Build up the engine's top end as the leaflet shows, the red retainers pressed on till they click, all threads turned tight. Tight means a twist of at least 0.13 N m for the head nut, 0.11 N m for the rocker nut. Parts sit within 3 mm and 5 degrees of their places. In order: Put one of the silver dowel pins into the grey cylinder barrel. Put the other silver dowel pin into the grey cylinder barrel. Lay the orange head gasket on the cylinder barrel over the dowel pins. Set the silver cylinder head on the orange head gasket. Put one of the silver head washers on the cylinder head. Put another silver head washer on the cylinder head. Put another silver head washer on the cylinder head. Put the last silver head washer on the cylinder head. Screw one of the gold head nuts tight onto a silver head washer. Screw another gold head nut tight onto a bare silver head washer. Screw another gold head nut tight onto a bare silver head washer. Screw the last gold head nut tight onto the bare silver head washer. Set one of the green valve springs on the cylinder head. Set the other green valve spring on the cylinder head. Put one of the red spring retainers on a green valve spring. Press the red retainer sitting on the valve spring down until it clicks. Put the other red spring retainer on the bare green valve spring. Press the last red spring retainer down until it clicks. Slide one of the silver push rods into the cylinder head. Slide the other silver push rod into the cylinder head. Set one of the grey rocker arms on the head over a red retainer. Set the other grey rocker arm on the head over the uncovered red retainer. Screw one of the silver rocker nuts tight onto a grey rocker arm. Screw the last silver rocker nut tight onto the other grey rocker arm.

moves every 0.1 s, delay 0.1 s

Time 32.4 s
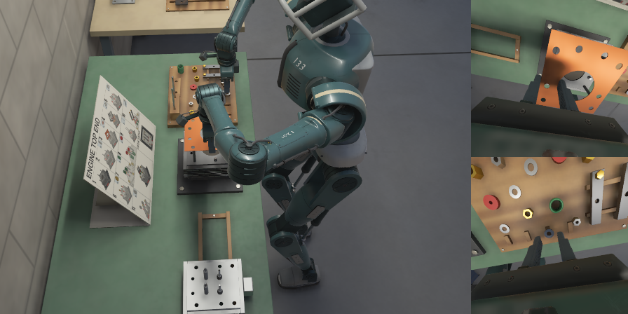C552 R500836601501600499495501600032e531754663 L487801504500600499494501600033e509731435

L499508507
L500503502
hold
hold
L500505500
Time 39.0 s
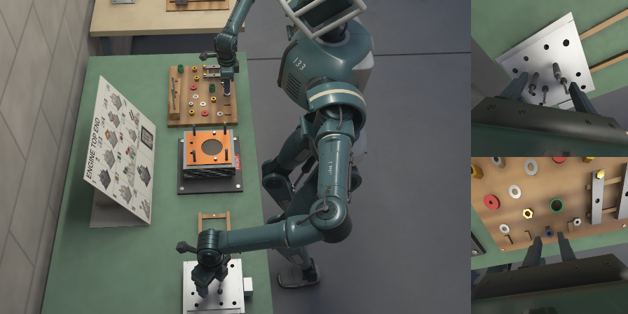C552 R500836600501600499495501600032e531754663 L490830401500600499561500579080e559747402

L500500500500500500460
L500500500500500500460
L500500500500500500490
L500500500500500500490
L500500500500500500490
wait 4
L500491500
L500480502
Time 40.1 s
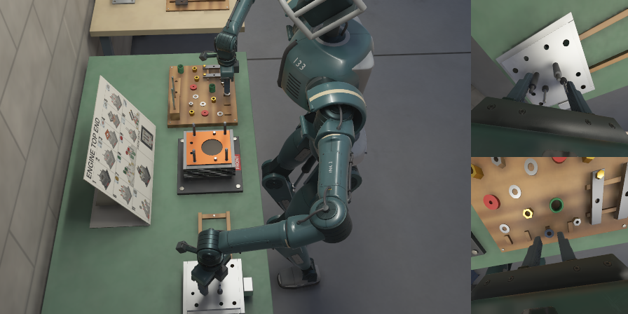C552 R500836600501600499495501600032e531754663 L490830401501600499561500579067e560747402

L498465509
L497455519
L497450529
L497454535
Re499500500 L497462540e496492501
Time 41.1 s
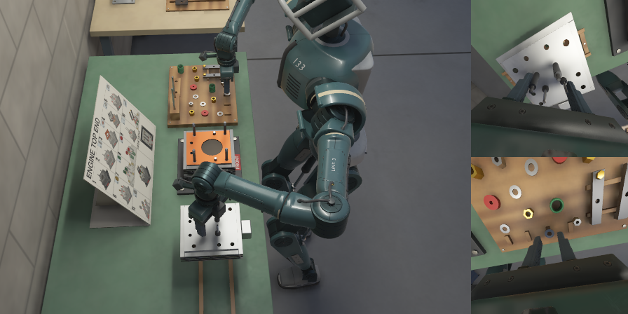C552 R500836600501600499495501600032e531754663 L488798436500600499560500580067e555741403

L497479548
L497481548
L498482549
L498482549
L497483549e466481519
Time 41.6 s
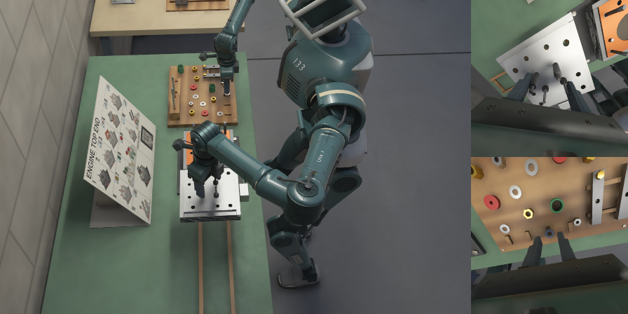C552 R500836600501600499495501600032e531754663 L486790462500600499560501580067e540733409

L497485549500501500500e466480522
L497485550e466483524
L498486549e467483528
L498487550e467483532
L497488550e469485533
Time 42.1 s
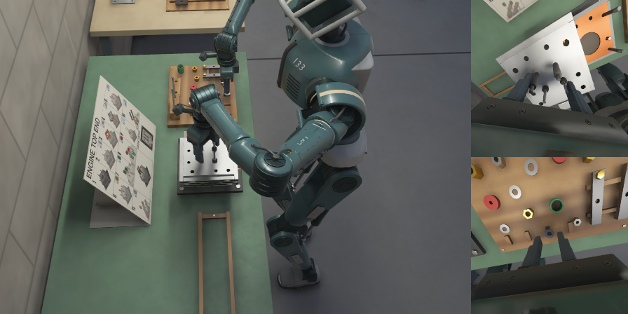C552 R500836600501600499495501600032e531754663 L485785489500600499561501579067e521724423

L497489549e471486536
L497491548e473489538
L497492545e476492537
L498494539e481494533
L499497530e486496526
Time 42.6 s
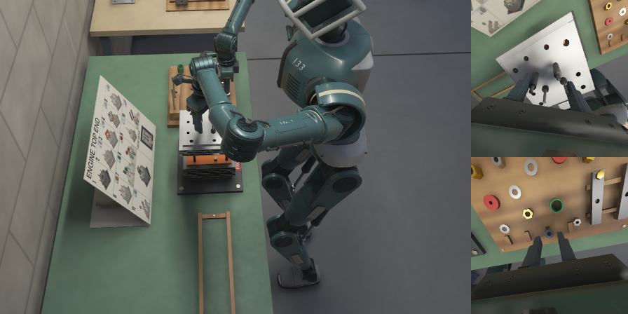C552 R500836600501600499495501600032e531754663 L483783514500600500561501579067e507720443

L499500520e491498518
L499499509e496499509
Le500498503
hold
hold
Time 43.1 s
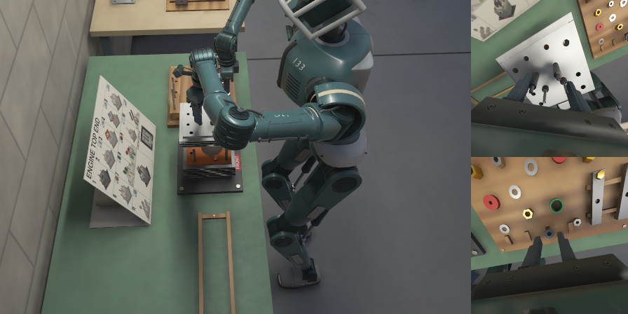C552 R500836600501600499495501600032e531754663 L483785519499600500561501579067e505720448

hold
hold
L501494500
L502494500
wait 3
L501501501
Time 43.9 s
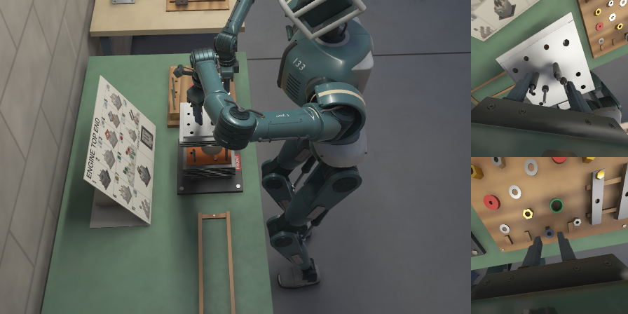C552 R500836600501600499495501600032e531754663 L483785519499600500561501579067e505719448

L501508501
L501512500
L501512500
L501509500
L501505501
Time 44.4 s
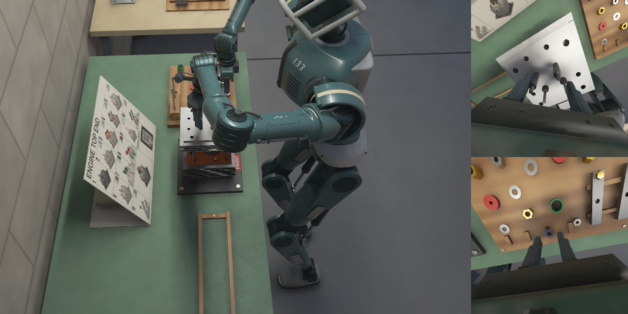C552 R500836600501600499495501600032e531754663 L483792519499600500561501579067e503723448

L501502500
L501502500
L501503500
L501503500
L501500500
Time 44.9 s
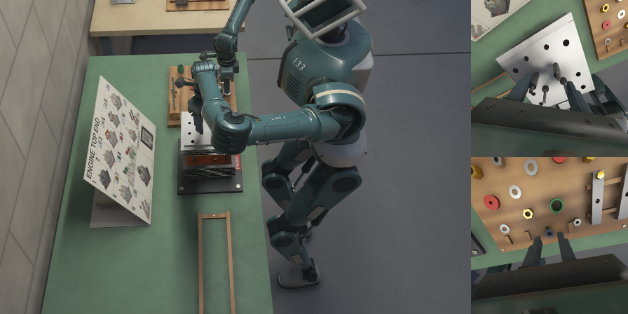C552 R500836600501600499495501600032e531754663 L483796519499600500561501579067e502725448

hold
hold
L501500500
L501507500
L501511500
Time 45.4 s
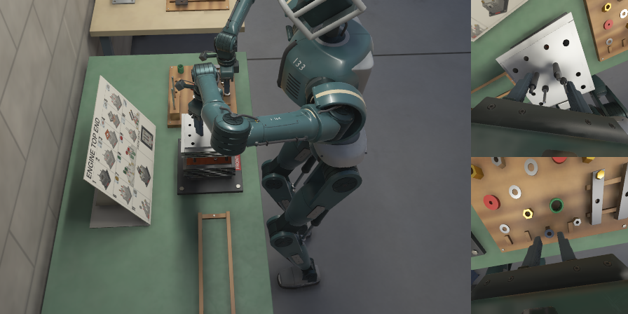C552 R500836600501600499495501600032e531754663 L483800519499600500561501579067e502727449

L500512501
L500511501
L501509500
L501506500e499502501
L501503500e499501503
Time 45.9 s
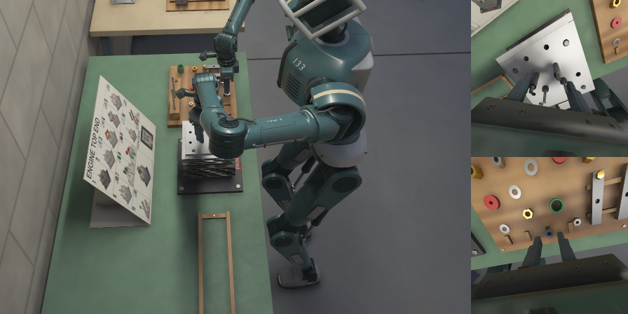C552 R500836600501600499495501600032e531754663 L483808519499600500561501579067e500731449

Le500499502
hold
hold
hold
L500500500500500500515
hold
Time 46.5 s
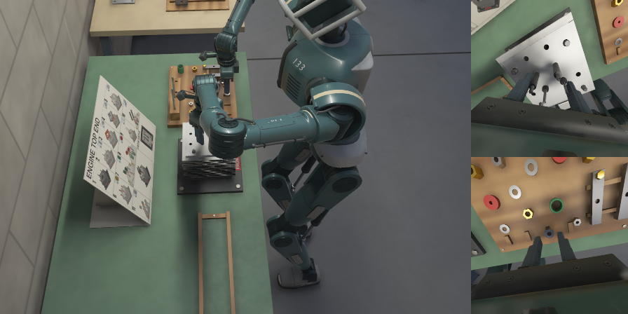C552 R500836600501600499495501600032e531754663 L483808519499600500561501579069e500731450

hold
hold
R500503500 L501496499
R501509500 L501487500
R501513499 L501478497
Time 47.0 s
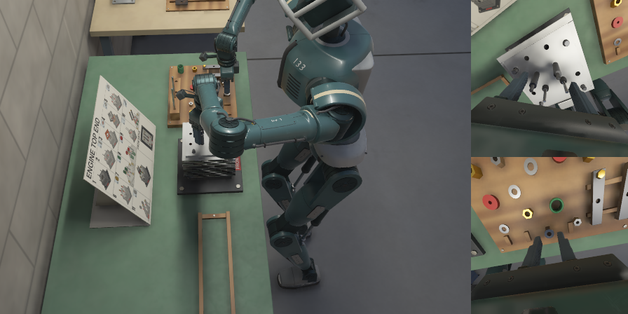C552 R500837600501600499495501600032e531755663 L483806519499600500561501579082e501730449

R501514499 L503471492
R501511500 L507473478
R500508500 L513482460e525489463
R500505500500501500497 L516490448
L518494445
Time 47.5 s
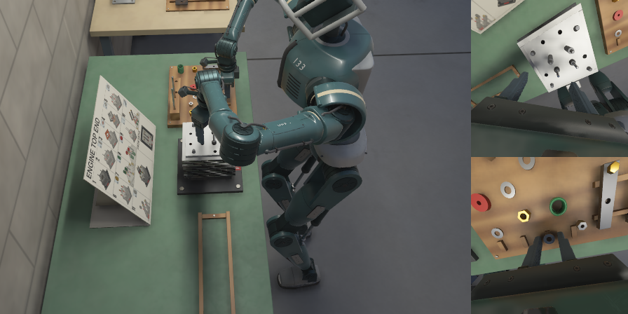C552 R500843600501600499495501600029e529757662 L488794504499600500561501579082e511724434

R500500500500500500497 L518495444
L518496444
R500500500500500500497 L518496444
L518497444e556515464
R500500500500500500497 L517498445e558519469
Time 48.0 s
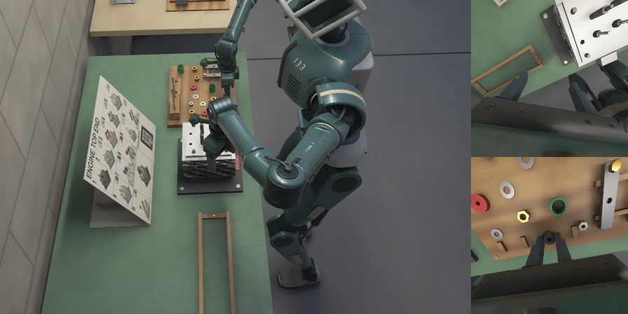C552 R500843600501600499496501600023e529757662 L497792474499600500561500579082e538731410

L517499445e559523475
R500499500500500500497 L517500444
L517501445
L515502449
L513503457
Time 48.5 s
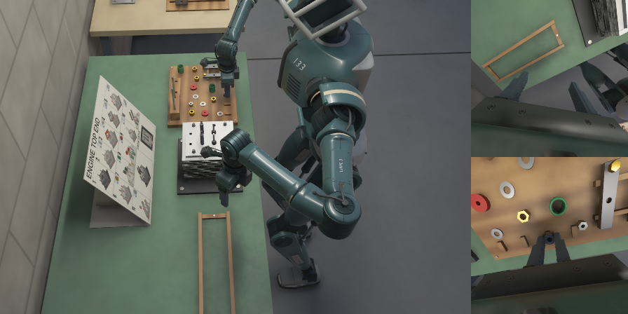C552 R500843600501600499496501600020e529757662 L506792445499600500561500579082e568745402

L510505466
L506506476500500500500
L504505486
L501503494
hold
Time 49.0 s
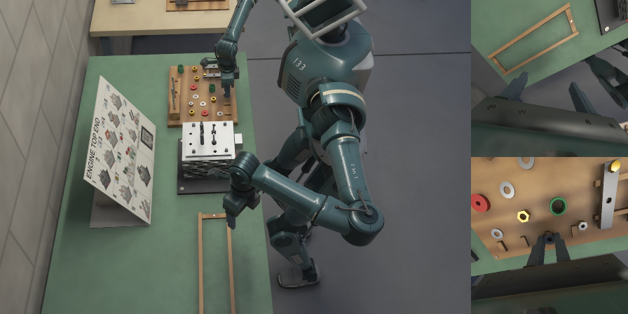C552 R500843600501600499496501600020e529757662 L510795434500600500561500579082e578751402

hold
hold
hold
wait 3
R500492496
R500484491
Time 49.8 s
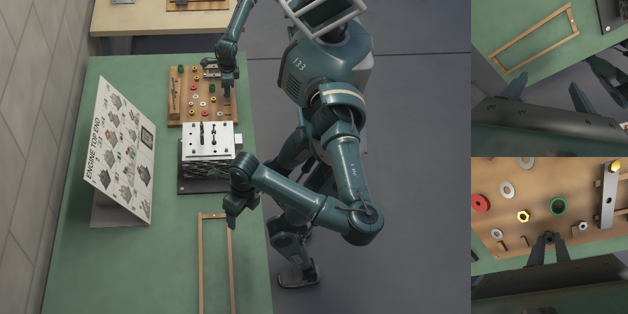C552 R500842600501600499496501600020e529757662 L510795434500600500561500579082e577751402

R499477479
R499473467e475495486
R499470458e466494479 L499501500
R498468452e460494471
R498468449
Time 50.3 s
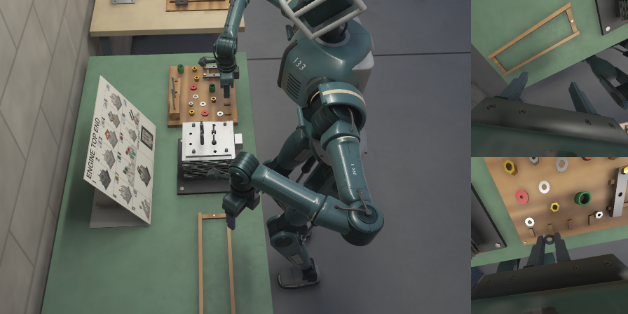C552 R500827582501600499495501600020e515754653 L510795434500600500561500579082e577751402

R499467448
R499467447
R499469447
R500471448e470485451
R500473450499499500500
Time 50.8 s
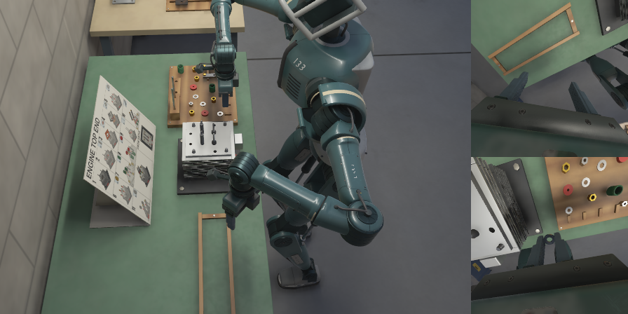C552 R499810554501600500495501600020e495749628 L509795434500600500561500579082e577751402

R500477456
R500483462
R499491471
R499497480
R499500490
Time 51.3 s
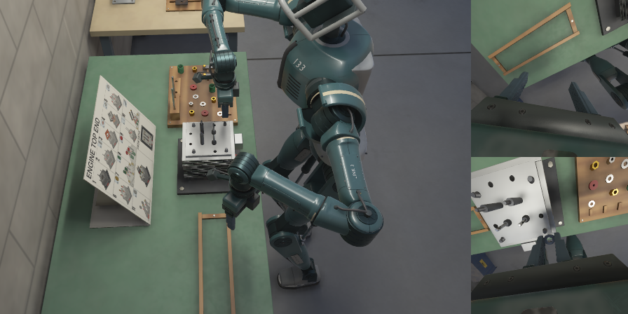C552 R499802536501600499494501600020e489745610 L509795434500600500561500579082e577751402

hold
hold
R501506500
R501512500
R501515500
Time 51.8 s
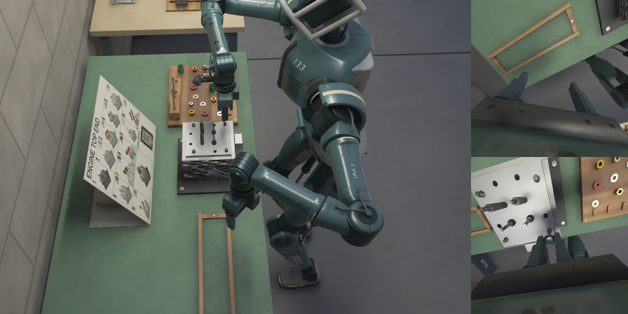C552 R499805535501600499494501600020e489747609 L510795434500600500561500579082e577751402

R501515500
R501512499
R500509499
R500507500
R500507500
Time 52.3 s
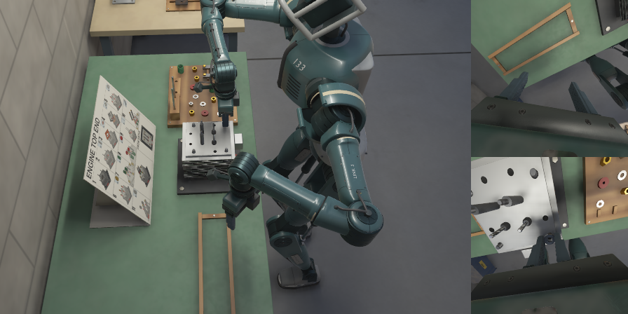C552 R499811535501600499494501600020e488750609 L510795434500600500561500579082e577751402

R500507500
R500509500
hold
R501501500
hold
hold
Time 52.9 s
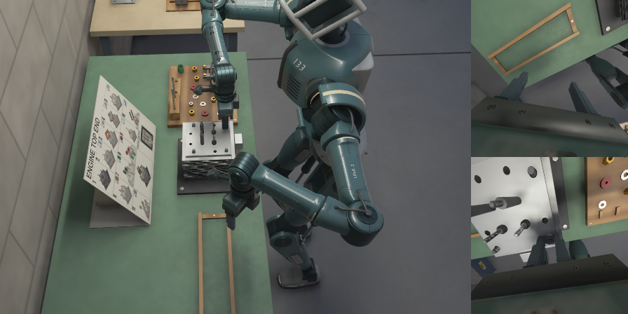C552 R499813535501600499494501600020e489751609 L509795434500600500561500579082e577751402

R501501500500500500510
hold
hold
hold
R500496501
R500488501
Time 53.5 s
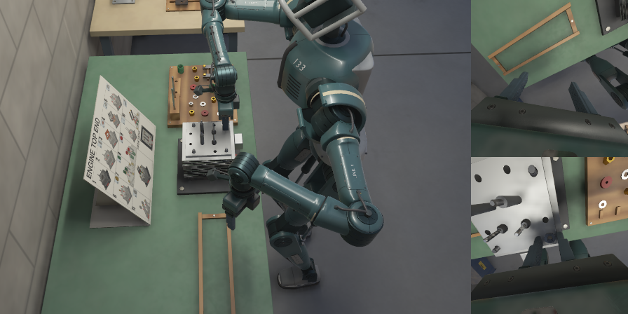C552 R499813534501600499494501600030e489751609 L510795434500600500561500579082e577751402

R499483508
R497485522500500500503e505487522
R494495536
R493509546
R493521550
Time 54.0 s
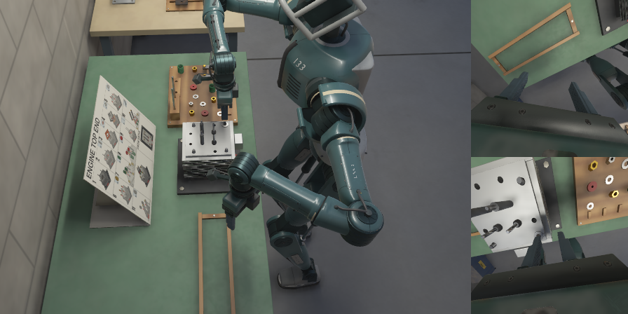C552 R497808546501600499494501600033e493748623 L509795434500600500561500579082e577751402

R493528551
R494533546
R494536540501501500500
R495537533
R497535524e514511515
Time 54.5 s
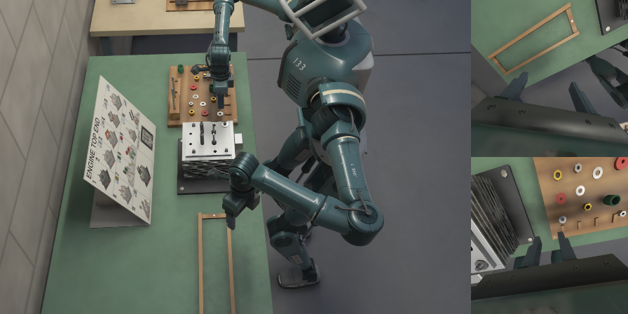C552 R494825570501600499495501600033e506756644 L510795434500600500561500579082e577751402

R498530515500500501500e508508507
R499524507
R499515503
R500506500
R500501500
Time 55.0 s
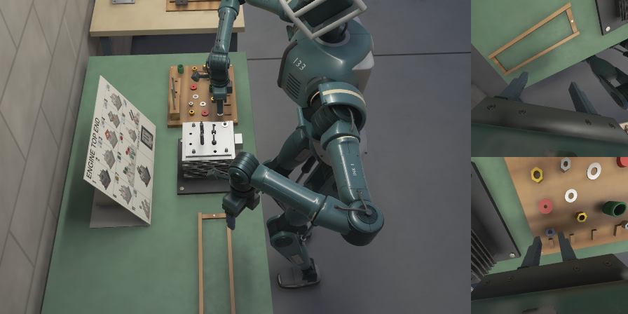C552 R493837576500600499495501600033e508759646 L509795434500600500561500579082e577750402

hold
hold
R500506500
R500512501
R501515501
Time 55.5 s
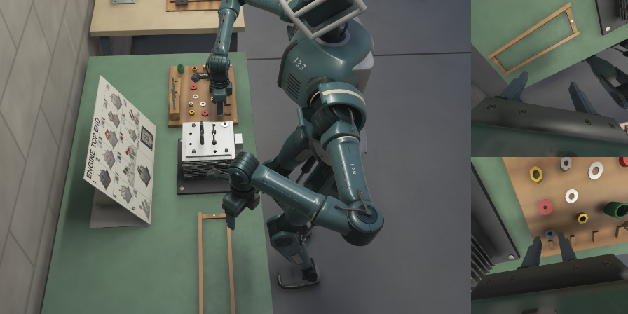C552 R494840576500600499496501600033e508761645 L510795434500600500561500579082e577750402

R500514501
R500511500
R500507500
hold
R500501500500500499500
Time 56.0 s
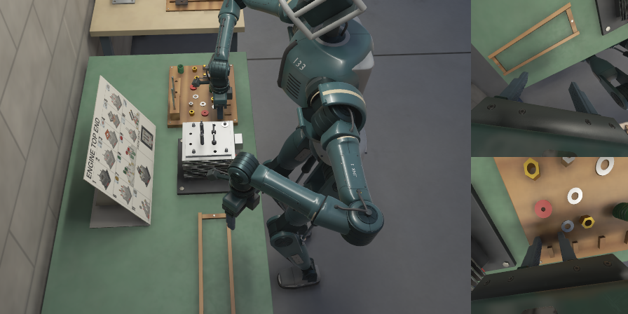C552 R494845576500600499496501600033e508763645 L510795434500600500561500579082e577750402

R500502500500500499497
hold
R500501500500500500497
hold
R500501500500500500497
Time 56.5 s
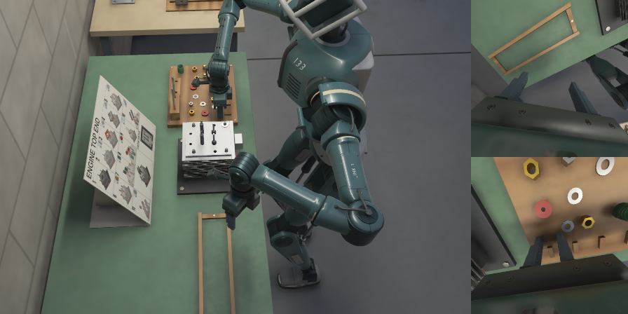C552 R494845576501600499496501600028e508763644 L510795434500600500561500579082e577750402

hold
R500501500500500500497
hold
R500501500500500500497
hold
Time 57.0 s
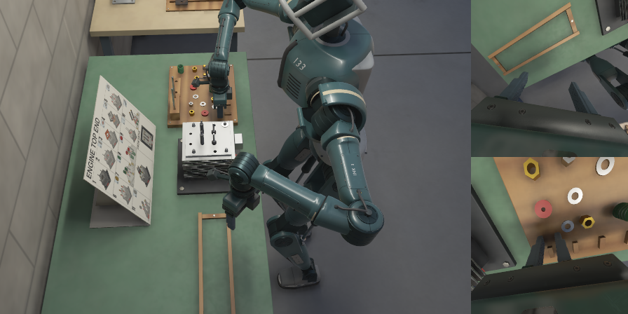C552 R494845576501600499496501600019e508763644 L510795434500600500561500579082e577750402

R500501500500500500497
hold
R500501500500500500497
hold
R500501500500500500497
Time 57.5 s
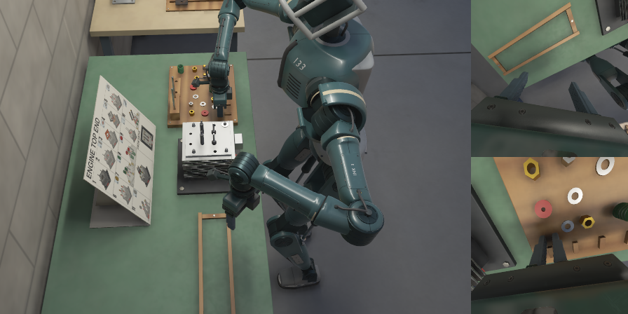C552 R494845576501600499496501600013e508763644 L510795434500600500561500579082e577750402

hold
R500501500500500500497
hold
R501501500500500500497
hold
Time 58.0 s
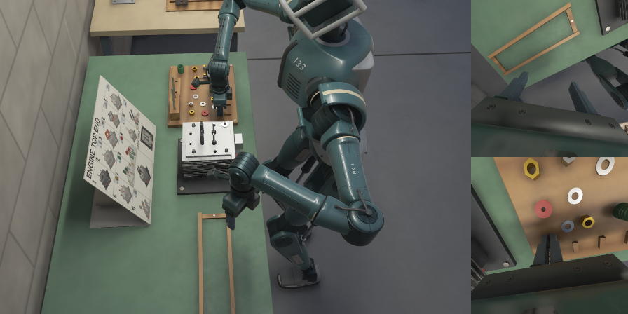C552 R494845576501600499496501600000e508763644 L510795434500600500561500579082e577750402

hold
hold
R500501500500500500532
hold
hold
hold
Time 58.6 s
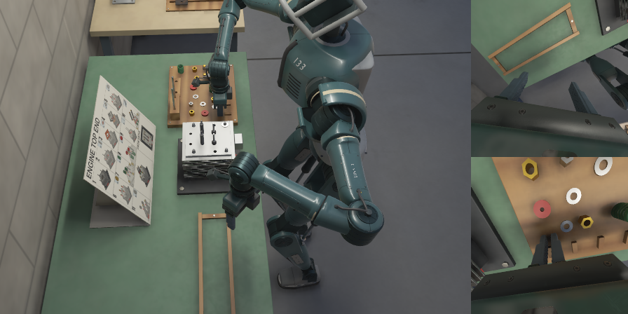C552 R494845576501600499496501600018e508763645 L510795434500600500561500579082e577750402

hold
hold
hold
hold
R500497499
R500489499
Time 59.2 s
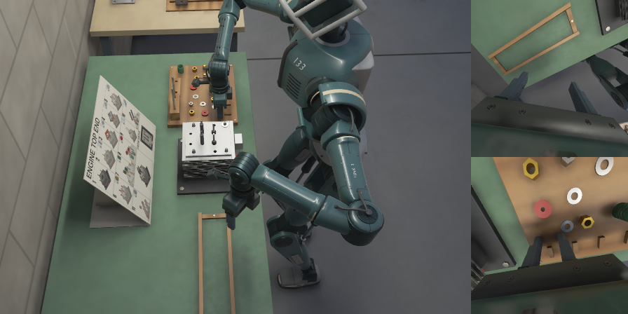C552 R494844576501600499496501600032e508763645 L510795434500600500561500579082e577750402

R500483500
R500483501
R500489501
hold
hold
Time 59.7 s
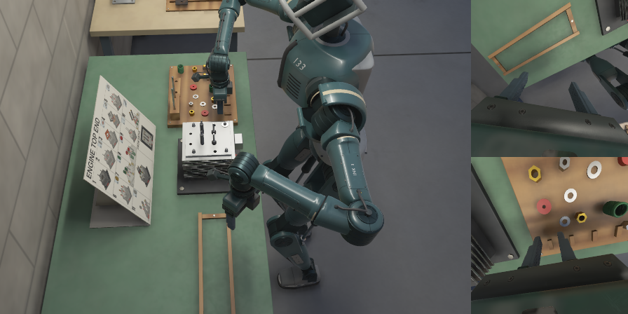C552 R494838576501600499496501600032e509760646 L510795434500600500561500579082e577750402

hold
R498498503500504500500
R496496507500509500500
R495497509500518500500e505495507
R494499509500528500500
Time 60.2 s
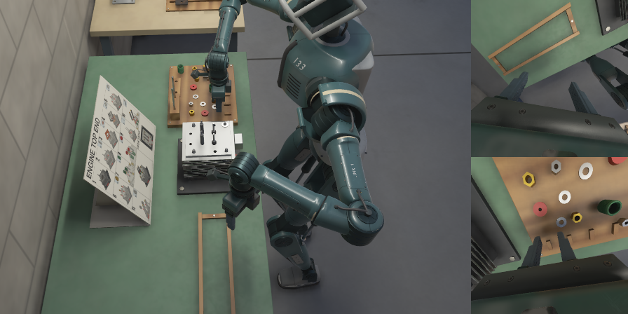C552 R492837578501600499510501599032e510759648 L510795434500600500561500579082e577750402

R494499509500535500500
R495500509500538500500
R495501509500535500500
R495501508500529500500
R496502507500519500500e504499504
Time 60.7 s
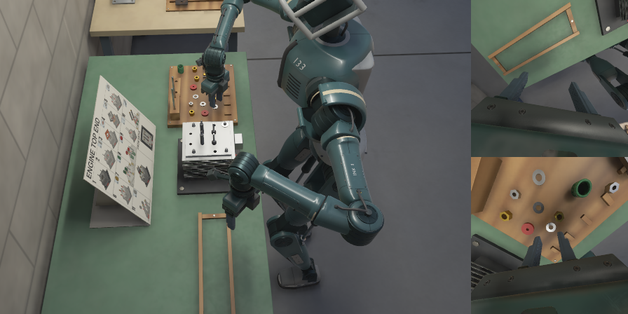C552 R489837583501600499566500575032e514761651 L509795434500600500561500579082e577750402

R496504507500511500500e502498502
hold
R499501501
R500500500
R500500500500500500500
R500501500
R501506500
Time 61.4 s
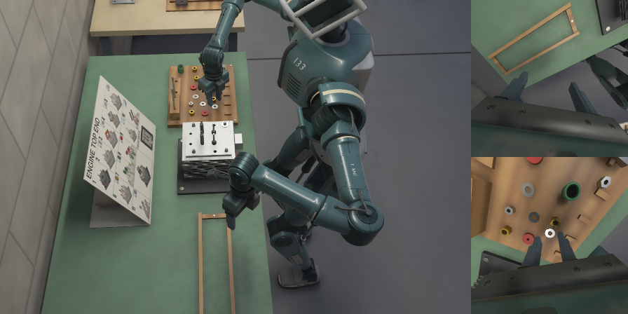C552 R488838585501600499574500568032e514760651 L510795434500600500561500579082e577750402

R501511500
R501514500
R501513500
R500510500
R500507500
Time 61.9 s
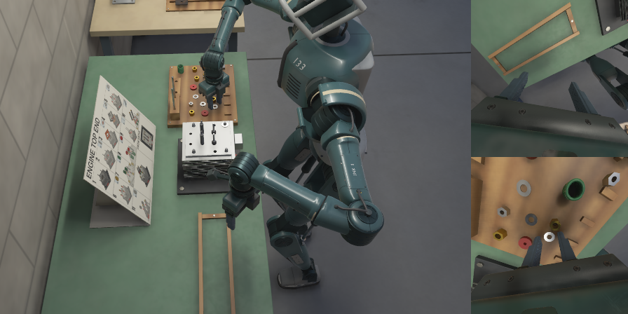C552 R489844585501600499574500568032e514763650 L509795434500600500561500579082e577750402

hold
hold
R500501500500500500497 L500500500
hold
R500501500500500500497
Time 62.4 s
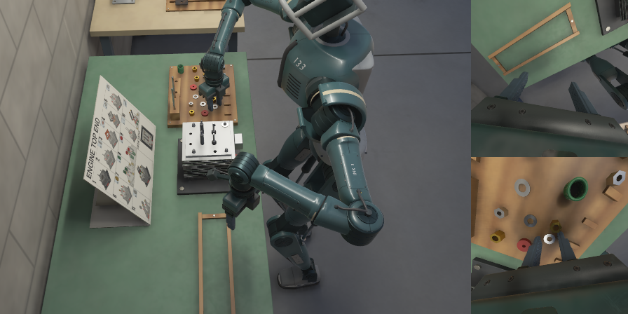C552 R489845585501600499574500568029e514763650 L510795434500600500561500579082e577750402

hold
R500501500500500500497
hold
R500501500500500500497
hold
